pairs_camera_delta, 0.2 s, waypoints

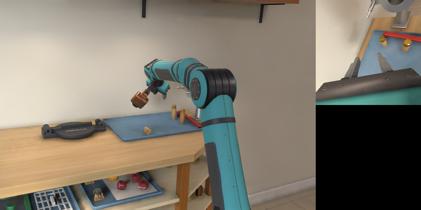R 10 -55 1677, 10 48 87, 83 44 -34, 50. Camera 530, 4 -97 -26

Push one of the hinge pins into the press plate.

position x=+63 y=+3 z=+36 rotation rx=-5.0 ry=+7.8 rz=-14.5
